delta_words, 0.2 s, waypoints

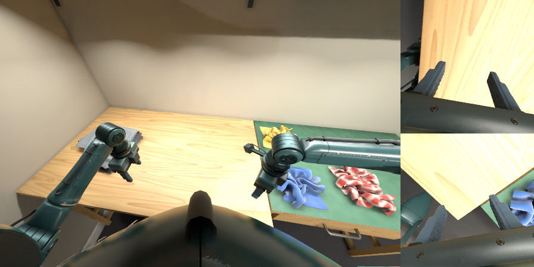R 209 469 208, -1 100 0, 58 0 81, 70. L -274 502 287, -1 100 -2, 10 2 99, 70. Base. Head 0 45. Camera 1410, 0 71 71, 100 0 0

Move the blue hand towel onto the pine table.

R away 1 tipaway 0 L right 0 tipaway 0 B496483498 E500500
